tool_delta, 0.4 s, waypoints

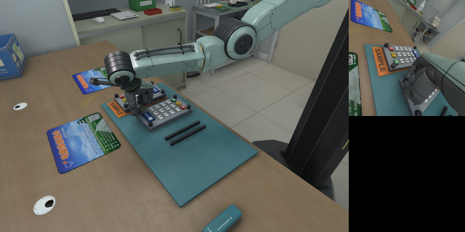R -143 481 640, -1 100 -3, 24 3 97, 1, tips 21 42 129, 24 69 131, 8 53 76, -14 51 68. Base. Camera 522, -2 62 78, 100 2 0

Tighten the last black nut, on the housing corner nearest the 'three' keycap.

R502499501500500496499t501503499i500497499m500500500r500501499 B500500500
